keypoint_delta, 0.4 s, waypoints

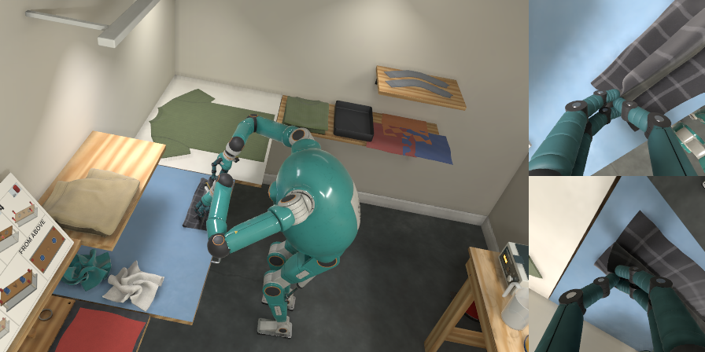R -53 1478 1713, -39 92 5, 55 27 -79, 0, tips 0 -6 143, 12 6 145, -12 6 146. L -93 1478 1449, -39 92 6, 75 28 60, 0, tips 0 3 144, 12 -4 147, -12 4 143. Base. Camera 2351, 8 64 76, 99 -13 0

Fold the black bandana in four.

R466483509488493502488495502t500508497i500493497m500493497 L466473509488495502488493502t500481487i500519490m500509494 B500500500
